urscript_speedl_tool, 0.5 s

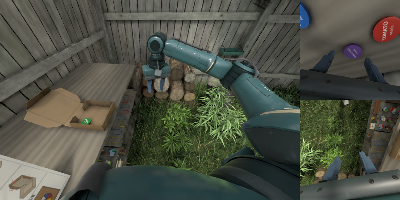R 28 325 421, 1 100 0, -97 1 -24, 50. L -795 543 -80, -21 94 27, -77 1 -64, 78. Base. Camera 1407, 0 69 73, 100 0 0

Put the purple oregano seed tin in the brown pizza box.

speedl(in_tool([0.000, 0.000, 0.000, 0.00, 0.00, 0.00]), a=5) # right
rq_move(138) # right
speedl(in_tool([0.005, 0.011, 0.045, -0.01, 0.00, -0.01]), a=5) # left
rq_move(74) # left
set_base([0.000, 0.000, 0.000])
